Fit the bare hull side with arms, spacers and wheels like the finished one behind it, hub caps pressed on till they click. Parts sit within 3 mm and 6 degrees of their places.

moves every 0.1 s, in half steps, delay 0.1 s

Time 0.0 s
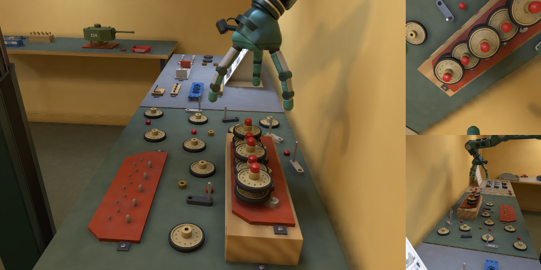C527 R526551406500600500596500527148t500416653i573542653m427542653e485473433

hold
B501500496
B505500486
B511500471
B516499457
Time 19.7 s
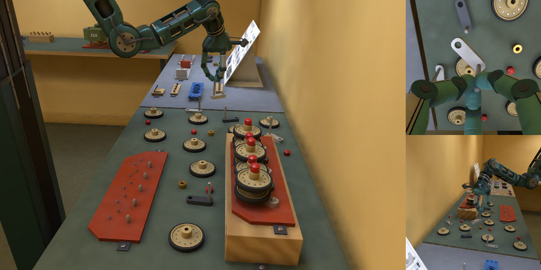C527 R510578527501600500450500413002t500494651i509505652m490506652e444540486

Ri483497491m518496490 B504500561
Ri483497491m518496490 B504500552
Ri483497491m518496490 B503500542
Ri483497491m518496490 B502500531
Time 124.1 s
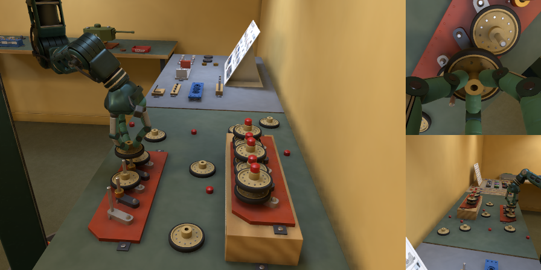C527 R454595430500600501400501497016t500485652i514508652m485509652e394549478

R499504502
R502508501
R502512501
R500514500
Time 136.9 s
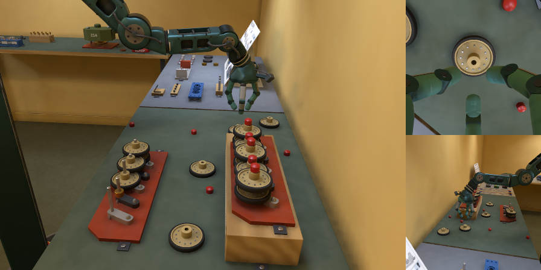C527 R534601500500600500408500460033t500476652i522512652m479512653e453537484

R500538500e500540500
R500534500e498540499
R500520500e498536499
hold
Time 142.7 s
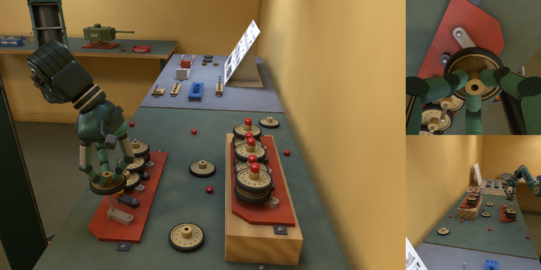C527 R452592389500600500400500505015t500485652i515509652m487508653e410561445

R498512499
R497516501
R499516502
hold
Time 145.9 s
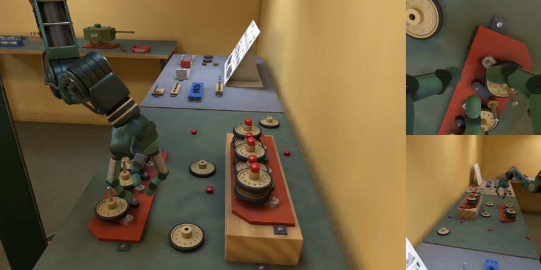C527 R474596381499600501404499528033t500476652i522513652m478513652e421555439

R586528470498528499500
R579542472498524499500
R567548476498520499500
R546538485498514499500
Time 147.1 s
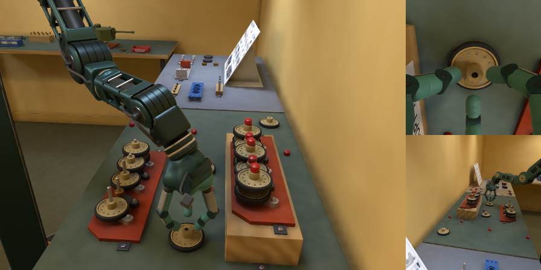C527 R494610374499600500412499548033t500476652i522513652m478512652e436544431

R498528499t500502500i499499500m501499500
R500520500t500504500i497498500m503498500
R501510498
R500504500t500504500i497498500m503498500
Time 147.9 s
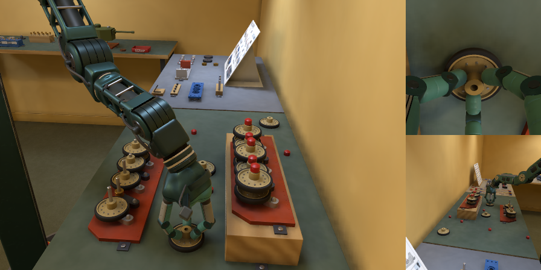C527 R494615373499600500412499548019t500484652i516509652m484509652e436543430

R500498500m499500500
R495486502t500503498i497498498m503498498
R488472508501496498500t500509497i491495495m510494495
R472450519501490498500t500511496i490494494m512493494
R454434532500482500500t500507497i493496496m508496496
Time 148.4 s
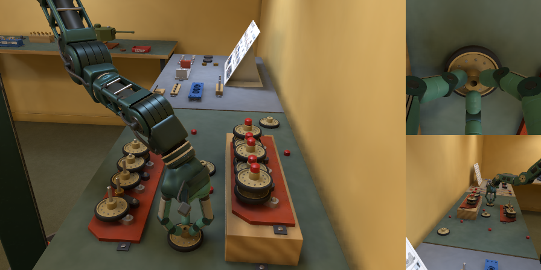C527 R492611375500600500411500546008t500488650i510506650m489506650e432547434

R440428542500478500500t500504499i495497498m505497498
R433430548500474500500t500497504i504502505m496502505
R440446542501478503500t500498503i503502504m497502504
R468474522501488503500t500501502i501501503m499501503
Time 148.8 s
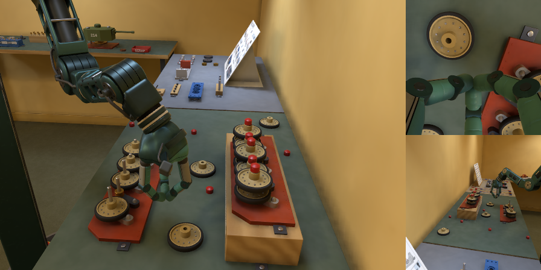C527 R479595384501600499405501530004t500490651i509505651m491505651e423556441

R492496505t500504501i497498501m503498501
Rt500504500
Rt500504500i496497500m505497500
Rt500503499i498499499m503498499
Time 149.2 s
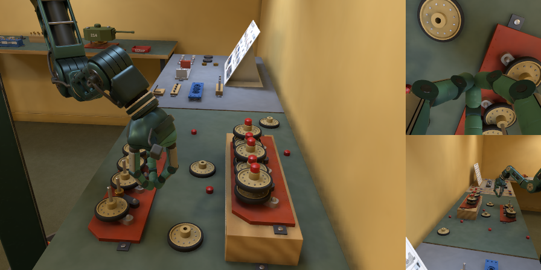C527 R477594385500600499404500527001t500492653i508505653m492505653e422556441

Rt500505498i494497497m506497497
R503500497500502500500t500506497
R512500492t500505498
R525500486500506500500t500499498i500500498m500500498
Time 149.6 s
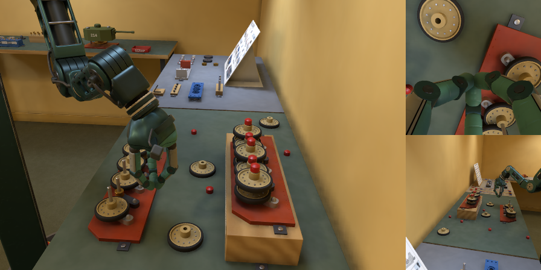C527 R477594385500600500404500528000t500493653i507504653m493504653e423555440

R534504478500510500500t500489499i508505499m492505499
R545514470500512500500t500486499i513508500m487508500
R550528468500514500500t500486501
R547546471498514499500
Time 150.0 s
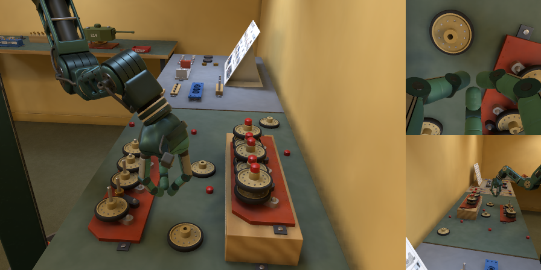C527 R486596379499600500406499535020t500481652i516509652m484509652e430550435

R539556474499510497500t500496500m496502500
R526546482499506497500
R514528490498504499500
R505514498
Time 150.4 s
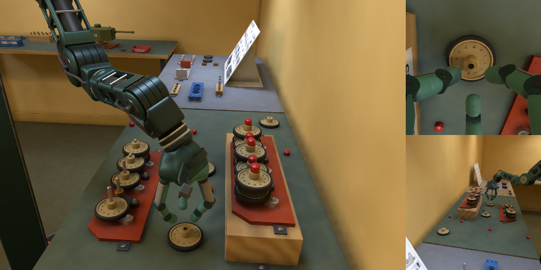C527 R493606374500600500409500542032t500476652i521512653m479512653e434545432

hold
hold
hold
R499512497
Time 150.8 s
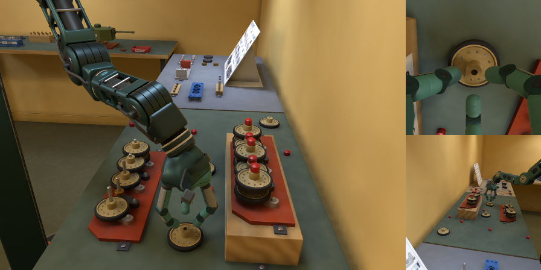C527 R493607374500600499409500542032t500476652i521512653m479512653e434545432

R500524496
R499530497
R499530497t500502500i497498500m503498500
R498522499t500505500i495497500m505497500
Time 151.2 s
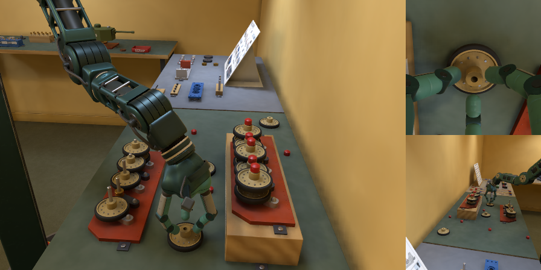C527 R493612374500600500409500542032t500476652i521512653m479512653e435544431

R500512500
Rt500505500i495497500m505497500
Rt500505500i495497500m505497500
Rt500505500i495497499m500500499
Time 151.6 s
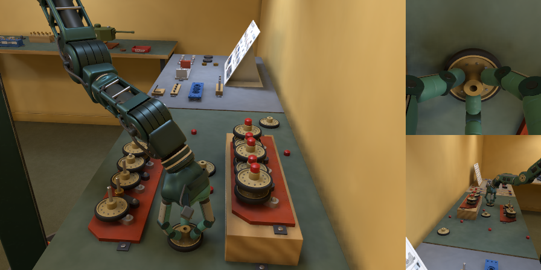C527 R493615374500600499409500542020t500482652i515509653m484509653e435543430

Rt500501500i498499499m502499499
Rt500505497i492495495m509495495
R499498502t500508495i487493492m514492493
R499488504t500509496i487493493
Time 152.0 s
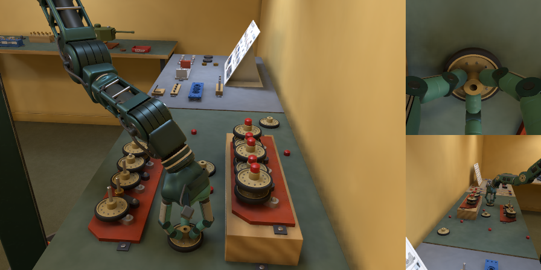C527 R493615374500600500409500542017t500483652i514508652m485509652e435544431

R494472511500496500500
R481450527500488500500m512493494
R469432544500482500500t500509496i487493493m513493494
R458428555502478501500t500510495i485492492m514492493
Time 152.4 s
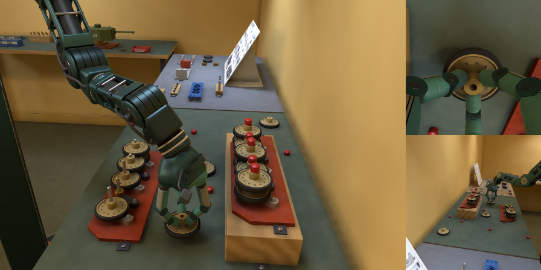C527 R490605379500600499406500535016t500484652i514508652m485508652e430550436

R448434560502474501500t500511494i484491491m516491491
R437448560502472501500t500512494i483490490m517490491
R429462559502472501500
R418480555502474501500
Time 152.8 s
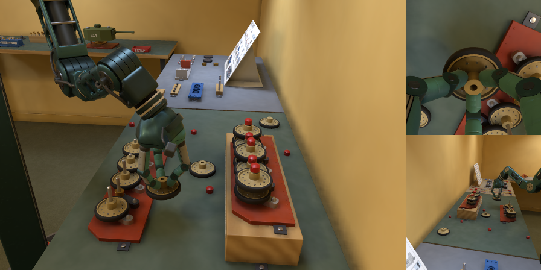C527 R476593392501600499401501516016t500484652i514508652m486508652e421558444

R409494549502476501500
R409500539502480501500
R417502527502486501500
R441510516501490503500
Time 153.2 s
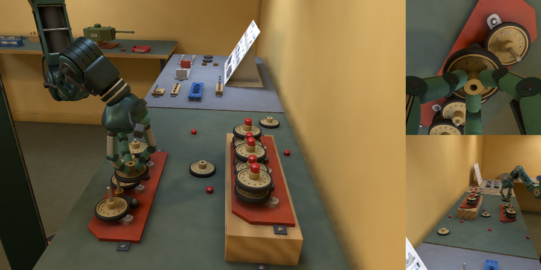C527 R457592401501600499400501501016t500484652i514508652m486508653e409564453

R465516508
R484510503
R496504500502500501500
hold
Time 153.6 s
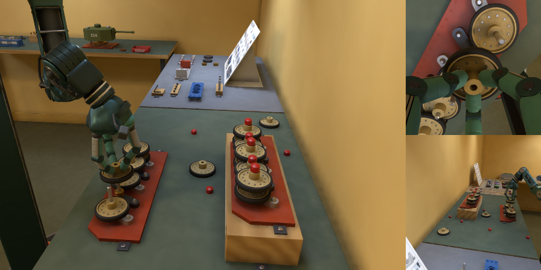C527 R453595402500600500400500499016t500484652i514508652m486508653e407565455

hold
R500502500
R499508502
R499512502
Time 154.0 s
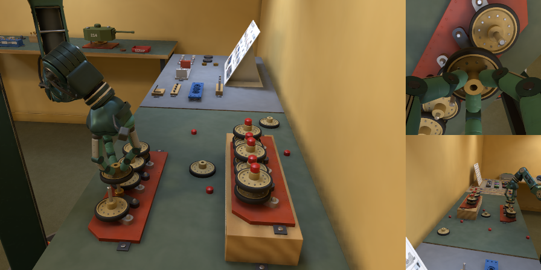C527 R453596402500600500400500499016t500484652i514508652m486508653e407565455

R499514502
R500516500
R500516500
hold
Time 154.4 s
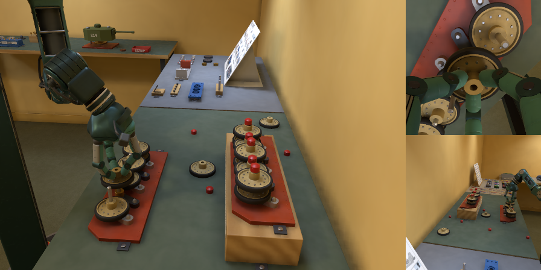C527 R453599402500600500400500499016t500484652i514508652m486508653e406565456

hold
hold
R497506501
R498514499
R500522500
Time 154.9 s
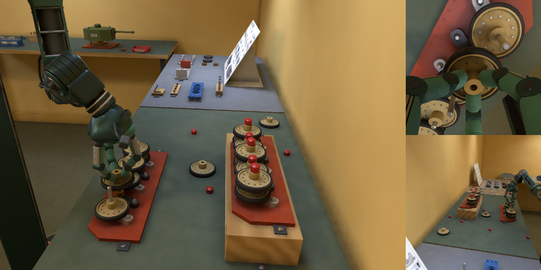C527 R452600402500600500400500498016t500484652i514508652m486508653e406565457

R500528500t500509496i487493493m513493493
R500526500t500503499i495497498m505498498
R500516500t500499500i501500500m499500500
R500506500t500499500
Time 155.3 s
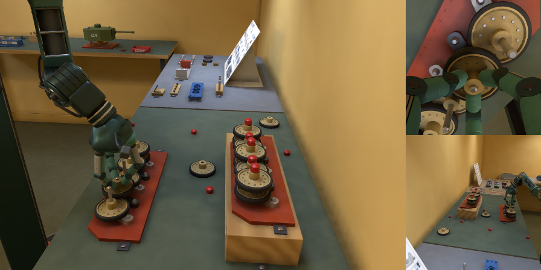C527 R452606402500600501400500499017t500483652i514508653m485509653e405565458

Rt500498500i501501500m499501500
Rt500498500i502501500m498501500
Rt500496500i505503500m495503500
Ri505503500
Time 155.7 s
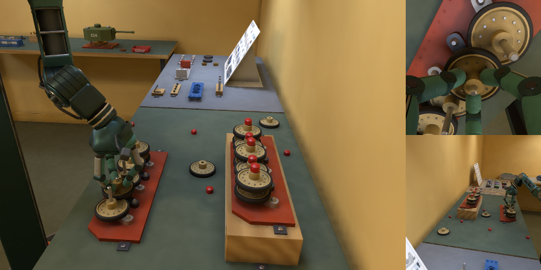C527 R452606402500600500400500499023t500480652i517510653m483510653e405565458

Ri505503500m495503500
R506500502500496500500t500499500i504502500
R517494500500490500500
R530490500500482500500
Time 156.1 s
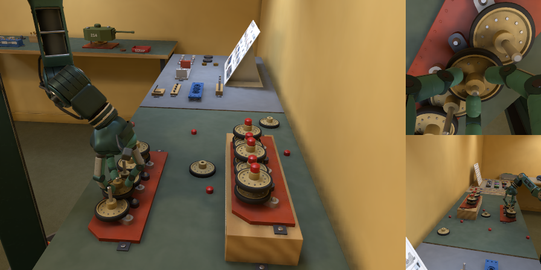C527 R454606402500600500400500495032t500478652i522512652m478512653e406565457

R540486500500476500500i499500500m501499500
R554484503502468501500i498499500m502499500
R571480505502458501500
R583480507500452500500
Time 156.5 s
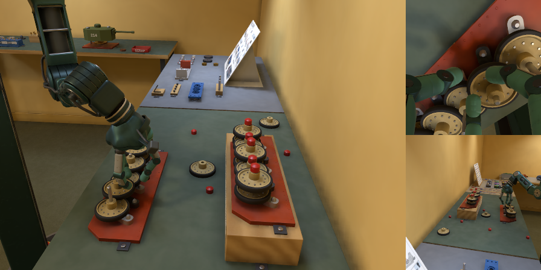C527 R466602403499600501404499471030t500478652i521512652m480512653e414562450

R586484511501448498500
R579492512499448497500
R570502511497448497500
R559510507498448495500t500498500i501501500m499501500
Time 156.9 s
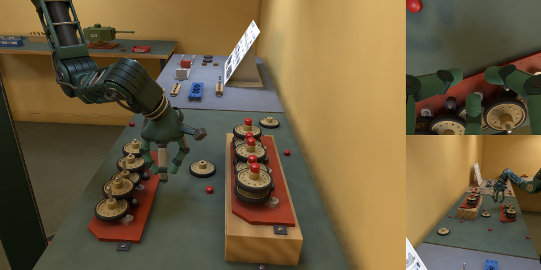C527 R483601405500600499423500436029t500478652i520512652m480512653e426555442

R546514502496448494500
R534518500496448494500
R524520498495448496500
R517518496493448497500
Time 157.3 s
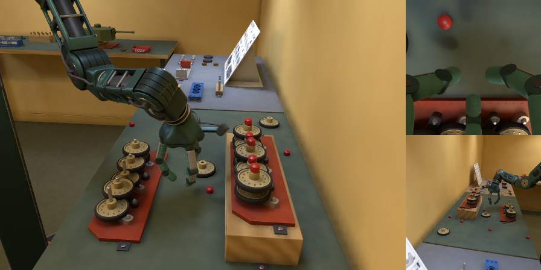C527 R492605405504600497454499411032t500476652i521512652m479512653e434549438

R514516497493448497500
R512514496494448498500
R508512495494448498500
R508508496494448500500
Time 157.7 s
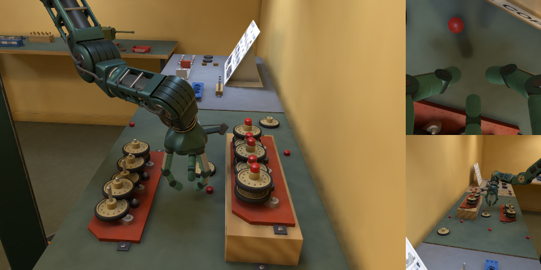C527 R494608404508600495493495400032t500476652i521512652m479512653e441543435

R507506498493448502500
R506506500495448502500
R504504500495448502500
R504502500493448502500
